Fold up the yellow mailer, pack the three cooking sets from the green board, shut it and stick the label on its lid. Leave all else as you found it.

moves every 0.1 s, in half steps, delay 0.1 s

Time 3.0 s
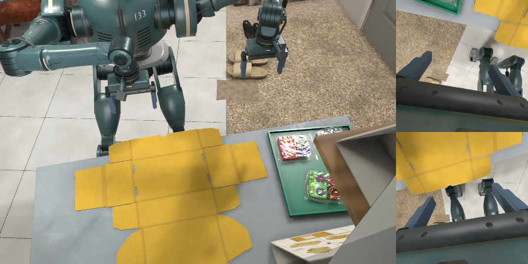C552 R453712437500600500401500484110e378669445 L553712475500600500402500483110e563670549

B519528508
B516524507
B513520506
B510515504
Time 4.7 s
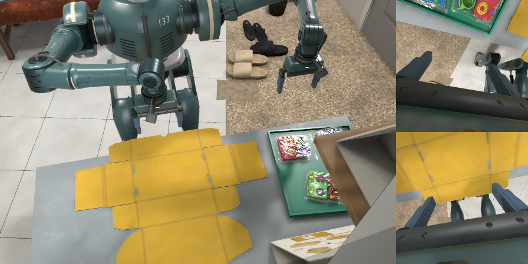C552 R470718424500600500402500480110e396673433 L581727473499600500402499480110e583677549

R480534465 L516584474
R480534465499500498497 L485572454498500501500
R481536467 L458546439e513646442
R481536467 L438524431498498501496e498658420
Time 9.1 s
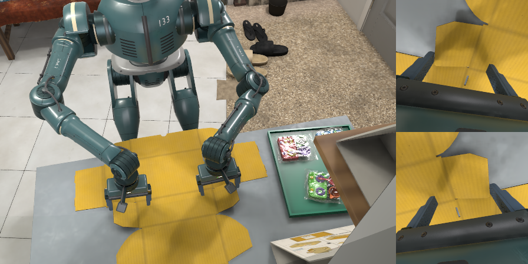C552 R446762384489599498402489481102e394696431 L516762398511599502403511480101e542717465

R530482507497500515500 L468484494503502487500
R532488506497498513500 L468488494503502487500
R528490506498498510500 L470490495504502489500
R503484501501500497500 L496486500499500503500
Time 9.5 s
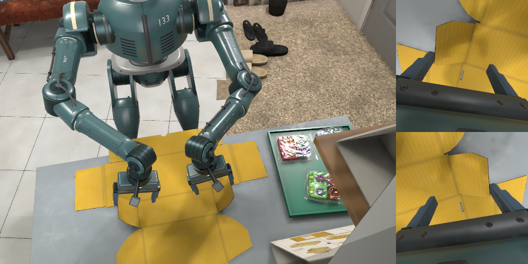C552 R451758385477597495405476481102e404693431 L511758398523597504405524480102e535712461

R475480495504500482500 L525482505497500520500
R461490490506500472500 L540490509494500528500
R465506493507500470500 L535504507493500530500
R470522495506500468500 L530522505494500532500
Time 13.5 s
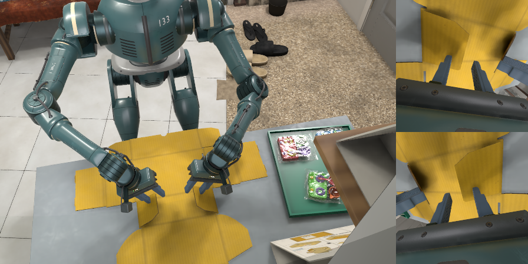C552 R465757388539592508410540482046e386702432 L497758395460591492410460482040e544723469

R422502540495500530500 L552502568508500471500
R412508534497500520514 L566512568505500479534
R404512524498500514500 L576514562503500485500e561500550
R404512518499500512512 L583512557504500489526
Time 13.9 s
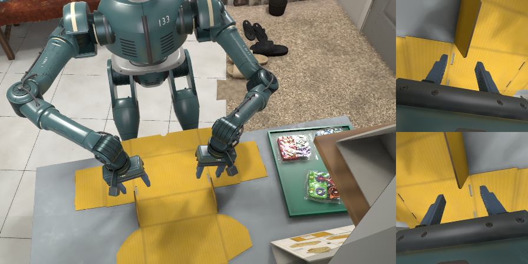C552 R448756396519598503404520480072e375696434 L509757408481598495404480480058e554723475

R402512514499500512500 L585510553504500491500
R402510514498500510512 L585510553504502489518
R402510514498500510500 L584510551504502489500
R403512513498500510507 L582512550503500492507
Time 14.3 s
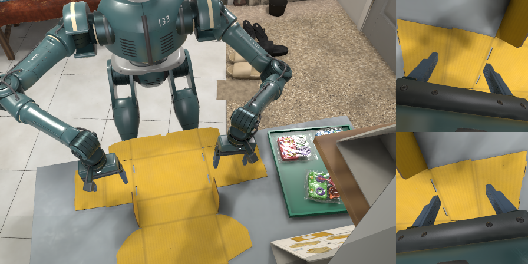C552 R427759399511599502403512480092e360696440 L527759420489599497403488480093e567722487

R422524510500500509500 L566524541503500492500
R445536508 L548536529
R472544503499500503500 L526544516501500497500
R492542502e502510499 L509542504
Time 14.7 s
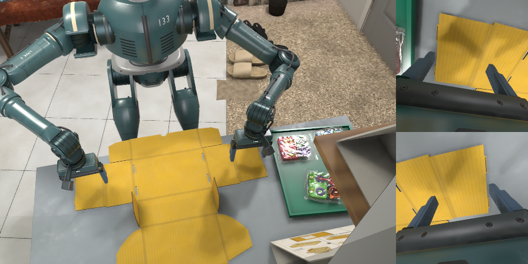C552 R410764402506600501402506480099e349697447 L542764429494600499402494480100e574721499

R500528500e506500495 L500528500
Re504500498 Le499500498
hold
hold
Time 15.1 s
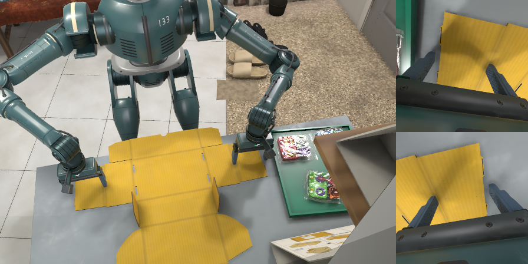C552 R409769402504600500402504480099e349698447 L543769430495600498402495480100e574723500

R510504502 L488506499
R521502505500498500500 L479500497502500499500
R523488506499498512500 L477488498504500489500
R517472503497500524500 L486472498505498475500
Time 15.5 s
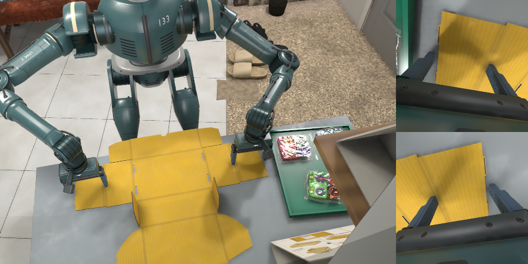C552 R410769403503600500402503480100e351698446 L541769430497600499402497481100e573723499

R517464503493500530500 L483466497505500470500e483476453
R521468505493498530500 L478468496507502470500e480468447
R527470504493498530500 L474472493507502470500e474466444
R530472505491500531500 L470476493507500470500e467470443
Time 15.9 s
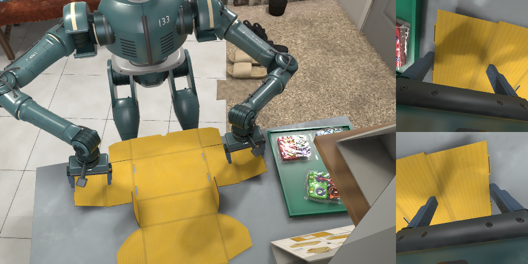C552 R413763403481598497404480480101e360694440 L539763429519598504404519480102e570719490

R535478507491500531500 L464480491507502470500e461468441
R538484508493498530500 L460486491507502470500e459460442
R540492509495498530500 L457492490505502470500e454448440
R538498508495498525500e579486482 L460498491505502475500e452444446
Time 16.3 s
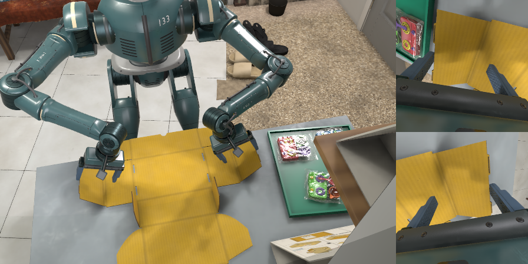C552 R418757404456589491412455483101e375690434 L534757428544589510413545482102e562711477

R520504503499500507500e536478495 L480504497502502495500e482452478
R500508500503500487500e484486504 L500510500498502514500e519470511
R490510498504498478500 L511512504496502522500e532476524
R487510497507498474500 L513512503495502525500e539478532
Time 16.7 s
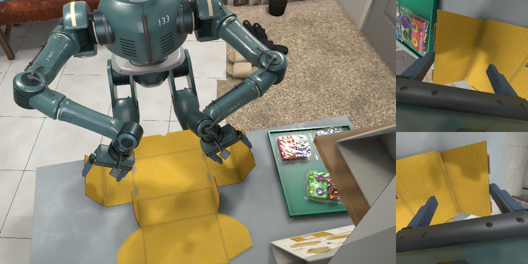C552 R421756405447584489417446484101e383686432 L530756428552584511417554483102e558700471

R482514496509500469500 L518514504494500532500e546478542
R477512494508500462500 L522512504493500539500
R475490495508500462500 L523490506493500539500
R479466499507500465486 L519468502492500533497
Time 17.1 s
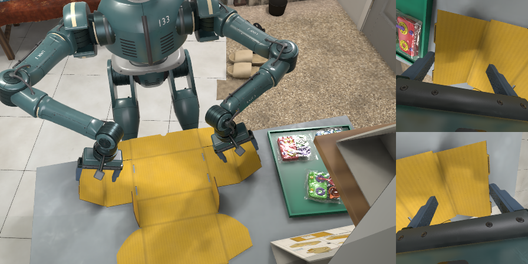C552 R417758404466594493408465481100e369688436 L535758428534594507408535481101e567696480

R504470529503500474500 L482474487489500523500
R534488563500500482472 L438496471488502515500
R551498577498500487500 L418510463487502509500
R551500582498500487476 L417510461486500507496e466502459
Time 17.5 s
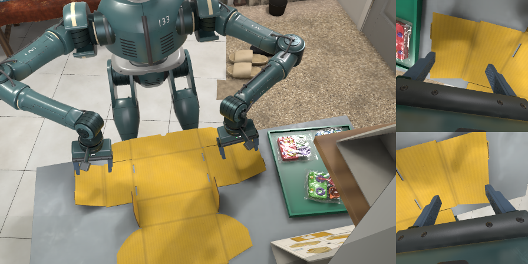C552 R418753410486599495403485480081e358687442 L531754426516599499403515480098e571696484

R551500582498500487500 L416508462485500510500
R550500580498500487480e512494494 L417508461485502510497
R552502581498500487500 L417512461484502508500
R554504580496500488480 L421514464486500507500
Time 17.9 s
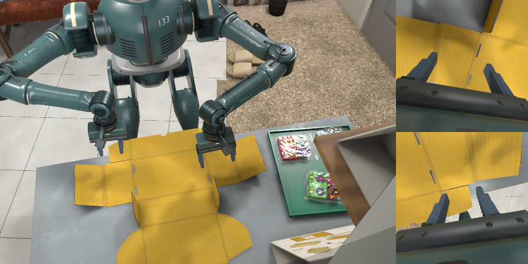C552 R429753428495600493402493480048e359687441 L513756417509599489402507480091e563698475

R553514578495498489500 L434522471490500507500
R551524575492498493480 L448532477492502506500
R551534573488500495500 L464542487
R551538570487500496480 L477544494
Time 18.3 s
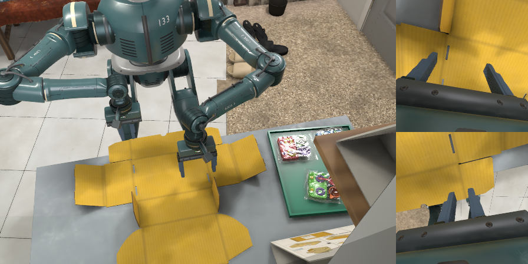C552 R439755443501599489402499480024e368688436 L499760411505598481402501480091e554702469

R551540570487500496500 L482546496
R547538566487500497500 L485542497
R530524541492500497500 L490526498
R511508512 L494526501
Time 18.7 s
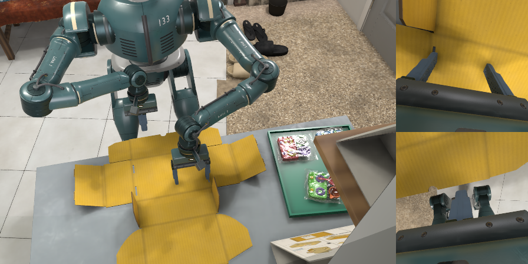C552 R451763458504598478402500480000e389695431 L494768410504598480402500480091e551706467

L494526501501500502500
hold
hold
hold
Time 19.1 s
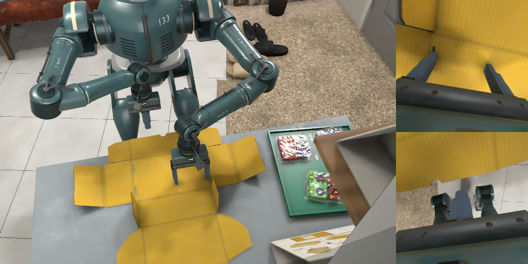C552 R453765462505597476402500480000e392696431 L494768410505598479402500480091e550706467

R499502494
hold
hold
hold
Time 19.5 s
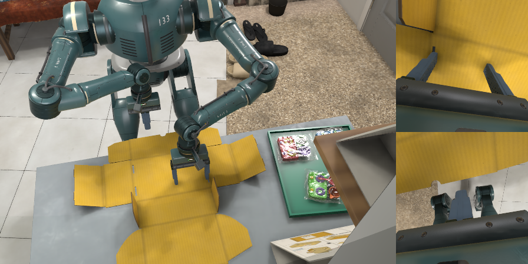C552 R453765461505597476402500480000e392696431 L494768410505598479402500480091e550706467

R499526489493500499500
R500548482487500496500
R502550472487500496500
R504538464490500498500
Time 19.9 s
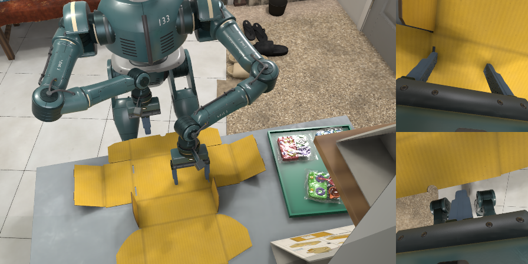C552 R453771459506595470402500480000e393699431 L494768410505598479402500480091e550706467

R503508471
R500478482
R500460482
R500454478
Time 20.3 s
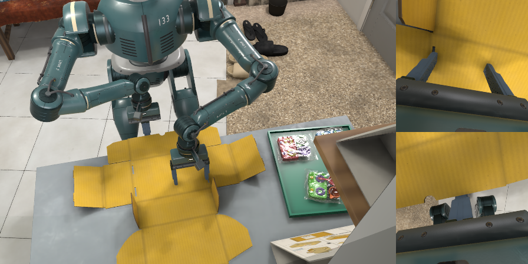C552 R453771455507594467402500480000e391699431 L493768409505598479402500479091e550706467

R502448470
R502444461
R504446446 L498526505
R506450432
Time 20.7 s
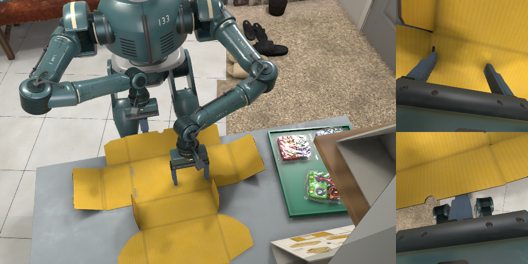C552 R453760449507594467402500479000e387692431 L493768409505598478402500478091e550706467

R507458425e471466508
R505466421e471472508
R506482419e476486506
R508496418
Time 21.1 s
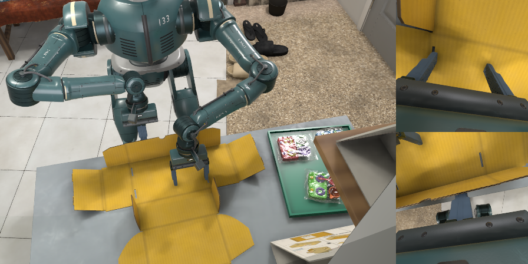C552 R454752434507594467402500480000e380685433 L493768409505597478402500478091e550706467

R511514425
R513528437
R511536452
R509542464
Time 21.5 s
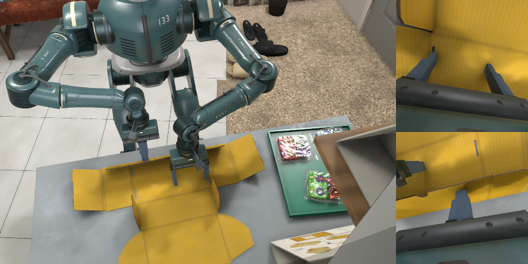C552 R456756420507594467402500480000e380687433 L493768409505598478402500478091e550706467

R504548473
R504558478
R503554483500500500500
hold
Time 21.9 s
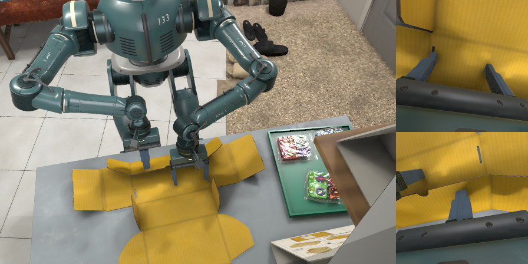C552 R457760416507593465402500480000e381690432 L493768409505597477402500479091e550706467

R501544488
hold
hold
hold
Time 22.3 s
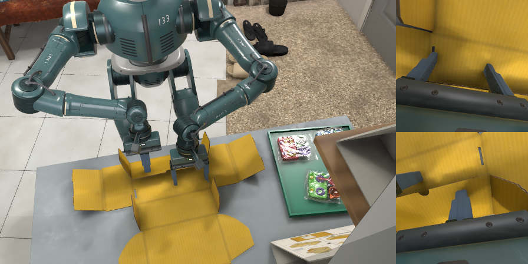C552 R457763415507593465402500479000e381692432 L493768409505597478402500479091e550706467

hold
hold
hold
hold
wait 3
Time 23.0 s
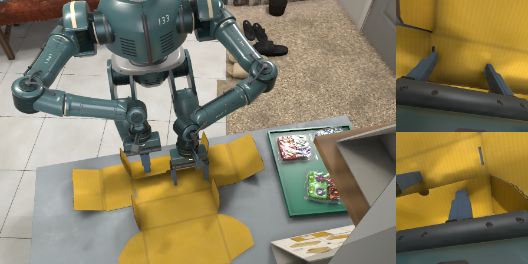C552 R457763415507594465402500479000e381692432 L493768409505597478402500479091e550706467

hold
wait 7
R498514501
R495484516
R490452534
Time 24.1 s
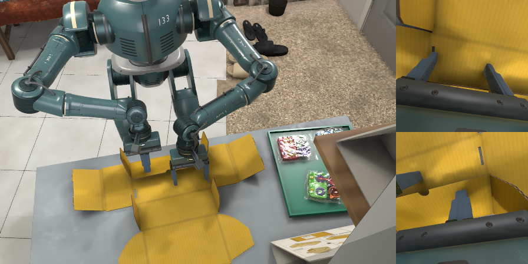C552 R457763415507594466402500479000e381692432 L493768409505597478402500479091e550706467

R487440554
R486450561
R487474563
R488490560e501486502
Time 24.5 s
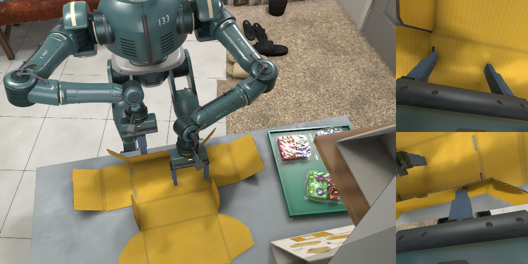C552 R454752426507594466402500479000e378686433 L493768409505598478402500479091e550706467

R487498558e503488501
R487500554
R492502533
hold
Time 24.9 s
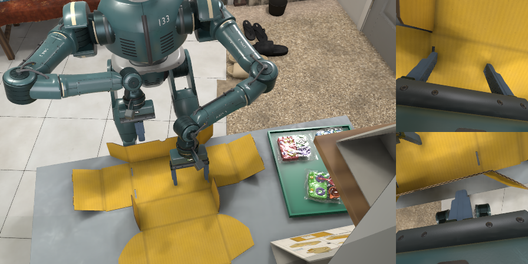C552 R452751439507594466402500479000e379684434 L493768409505598478402500479091e550706467

hold
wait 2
R502502499
R503504501
hold
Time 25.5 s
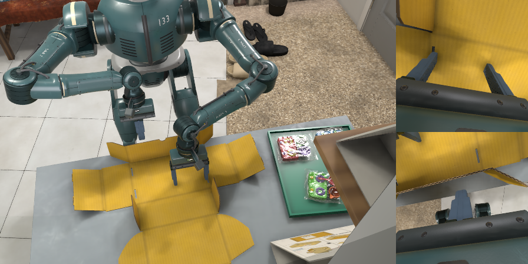C552 R452751439507594466402500479000e379684433 L493768409505598479402500479091e550706467

hold
hold
R501496466500496500500
R502494434500494500500
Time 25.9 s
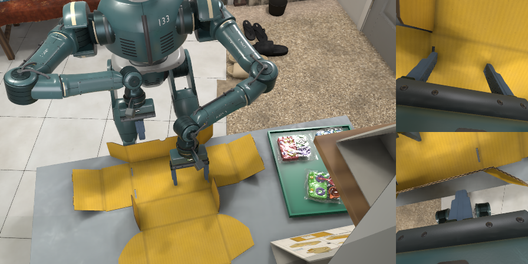C552 R452751439507594466402500479000e379684433 L493768409505598478402500479091e550706467

R509502421502496499500
R516512425
R517524433
R516534443
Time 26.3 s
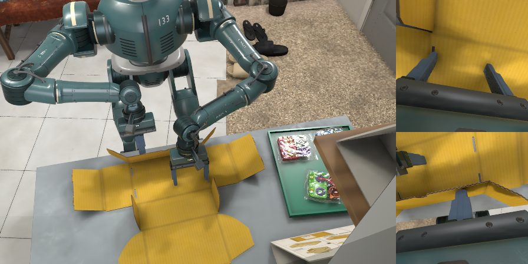C552 R454751424508594467403500477000e376685434 L493768409505598478402500479091e550706467

R511540456
R508542467
R506548477
R504550482
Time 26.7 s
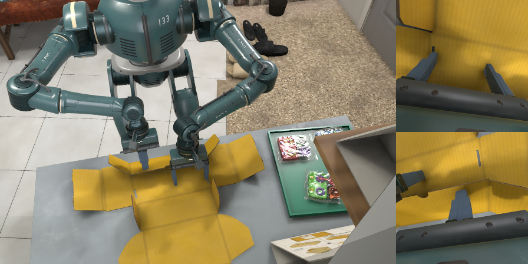C552 R456760414508594467403500476000e379689433 L493768409505598478402500479091e550706467

R501542488
hold
hold
hold
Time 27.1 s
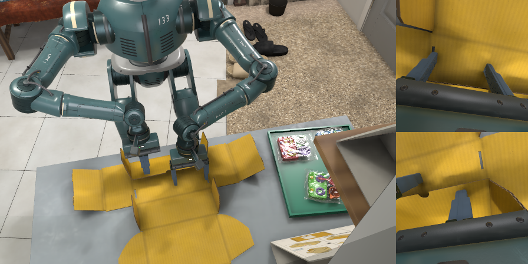C552 R457763413509594466403500476000e380692432 L493768409505597478402500479091e550706467

hold
hold
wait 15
R499518498
R495486512
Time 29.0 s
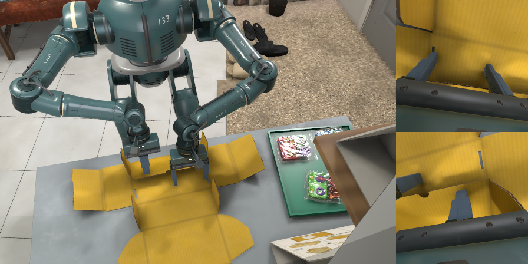C552 R457763413509594466403500476000e380692432 L493768409505597478402500479091e550706467

R489454532
R485442550
R483450560e486466507
R483474560501500502500e494474505
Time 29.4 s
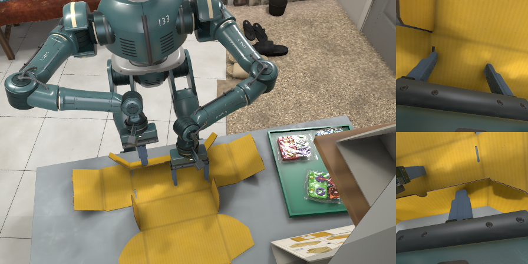C552 R455755419509594467403500476000e378687433 L493768409505598478402500479091e550706467

R485492559
R486498556
R486498552
R491500531
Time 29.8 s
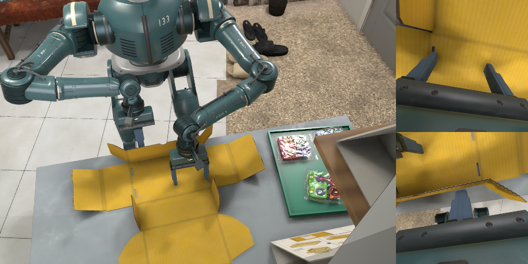C552 R452751432508594467403500476000e376684434 L493768409505598479402500479091e550706467

R498502510
hold
hold
R477522503505510509500
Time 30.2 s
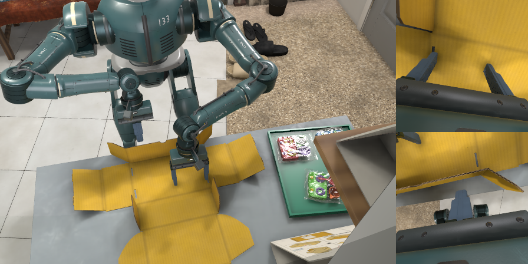C552 R451751437508594467403500476000e376684434 L493768409505598479402500479091e550706467

R454542506509520518500
R447550507511524521500
R445548508510524524500
R445548508510524524500
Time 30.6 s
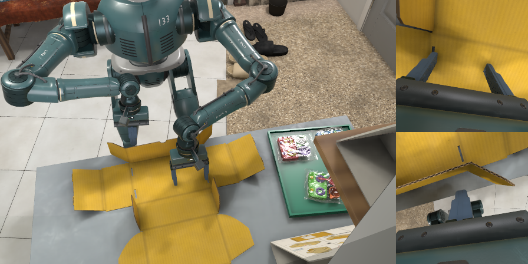C552 R443758438495596471401491488000e376687434 L493768409505598479402500479091e550706467

R448544504508524521500
R461528493501514506500
R474510480494502492500
R481500472490496485500
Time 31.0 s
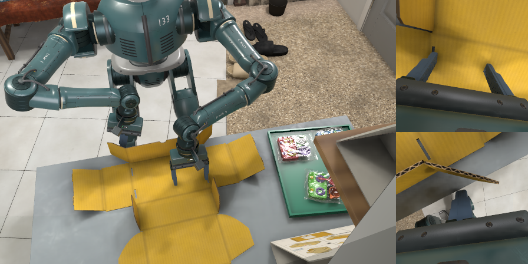C552 R432766439479595478402479502000e375691434 L493768409505598479402500479091e550706467

R483498471489496483500
R482500469491498482500
R479500468495498482500
R479500468497498481500
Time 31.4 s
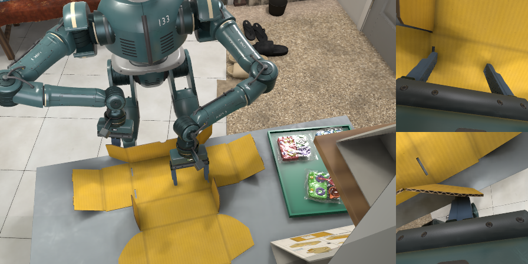C552 R428766433491595470400491501000e363691439 L493768409505598478402500479091e550706467

R482498469499500480500
R491500469502500481500
R499502467504500482500
R504502469506500481500
